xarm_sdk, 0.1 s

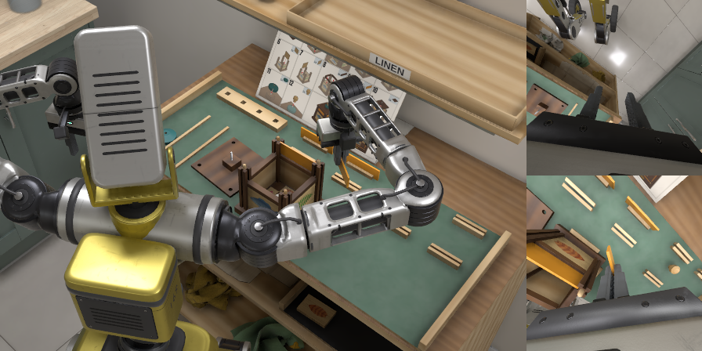R 419 -339 150, 6 0 -100, 39 -92 3, 3. L 277 222 210, 0 0 -100, 10 100 0, 42. Base. Camera -671 -367 1235, 67 13 -73, 19 -98 0
right.set_servo_cartesian([419.0, -338.7, 150.3, 178.5, -2.9, 23.2])
right.set_gripper_position(22)
left.set_servo_cartesian([276.6, 222.2, 209.9, 179.9, -0.3, 174.5])
left.set_gripper_position(322)
base.move(0.0, 0.0, 0.0)

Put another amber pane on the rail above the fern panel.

right.set_servo_cartesian([390.3, -328.0, 190.3, 178.7, -3.3, 4.2])
right.set_gripper_position(0)
left.set_servo_cartesian([277.2, 222.2, 210.7, 180.0, -0.2, 174.5])
